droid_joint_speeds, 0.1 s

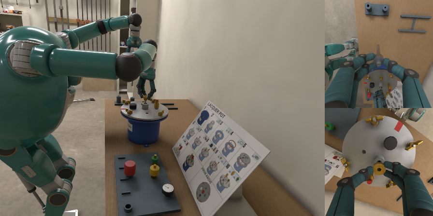R joints 101 46 -63 95 -89 97 129, 497 -69 235, 0 1 -100, -52 85 1, 21, tips 0 -20 146, 12 18 146, -12 17 146. L joints 116 74 -72 103 -70 99 56, 469 221 350, 0 0 -100, 100 0 0, 13, tips 0 17 145, 12 -16 146, -12 -11 146. Torso joints 435. Base. Camera 296 -1024 561, 27 89 -37, 96 -26 9

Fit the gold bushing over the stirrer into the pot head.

[0.00, 0.00, 0.00, 0.00, 0.00, 0.00, 0.00, 0.95, 0.000, 0.000, 0.000, 0.000, 0.000, 0.000, 0.000, 0.000, 0.000, 0.00, 0.00, 0.00, 0.00, 0.00, 0.00, 0.00, 1.00, 0.000, 0.000, 0.000, 0.000, 0.000, 0.000, 0.000, 0.000, 0.000, 0.000, 0.000, 0.000, 0.00]
